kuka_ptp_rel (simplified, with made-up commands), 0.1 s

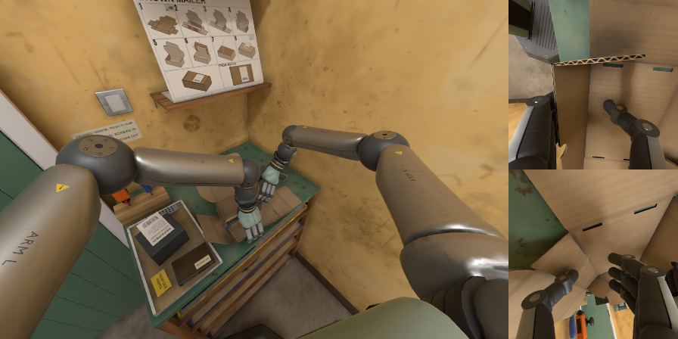R joints 89 36 -107 65 -60 43 -56, 602 -166 896, -17 60 -78, -98 -10 14, 45, tips 0 -32 145, 23 31 147, 0 31 146, -23 31 147. L joints 99 -8 -116 84 -63 13 19, 465 -97 861, -3 -1 -100, 96 28 -3, 31, tips 0 24 145, 23 -25 146, 0 -24 147, -23 -24 147. Torso joints 732. Base. Head -16 41. Camera 135 -23 1467, 72 -21 -66, -28 -96 0

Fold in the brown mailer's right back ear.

R: PTP_REL {A1 1.00, A2 1.25, A3 0.21, A4 1.21, A5 -1.01, A6 0.29, A7 0.22}
R: GRIP(45.0)
L: PTP_REL {A1 -0.01, A2 0.06, A3 -0.02, A4 0.00, A5 0.03, A6 0.01, A7 -0.05}
L: GRIP(40.7)
L: SET_index({index_x 0.0, index_y 1.2, index_z 0.1})
